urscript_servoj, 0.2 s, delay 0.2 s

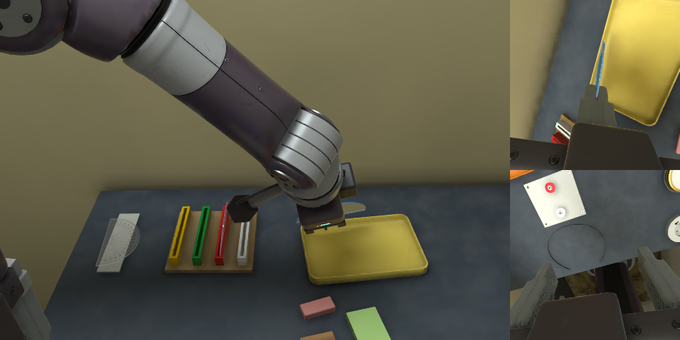R joints -32 29 33 84 0 34 32, 413 32 256, 0 0 -100, 0 -100 0, 94. L joints 15 91 8 39 -53 42 41, 576 449 81, 6 56 -83, 28 -80 -52, 0. Torso joints 882. Camera 617 -87 552, -19 78 -60, 98 19 -7
servoj([-0.5596, 0.5102, 0.5798, 1.4643, -0.0017, 0.5871, 0.5601]) # right
rq_move(0) # right
servoj([0.2608, 1.5841, 0.1410, 0.6792, -0.9182, 0.7257, 0.7159]) # left
rq_move(254) # left
set_torso([0.882])

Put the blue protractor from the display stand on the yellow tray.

servoj([0.2504, 1.7711, 0.0358, 0.5407, -0.9733, 0.7152, 0.4970]) # left
rq_move(255) # left
